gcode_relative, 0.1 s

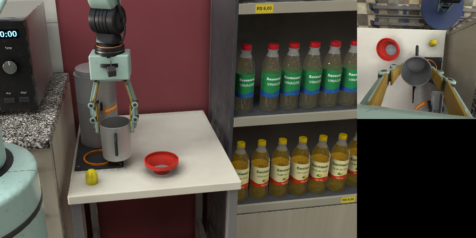R 566 -281 144, 0 0 -100, 11 99 0, 97. Camera -703 -308 703, 91 -13 -40, -14 -99 -1

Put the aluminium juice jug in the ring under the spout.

G91 G1 X4.5 Y9.0 Z0.3 A0.0 B0.0 C0.0 S87.7
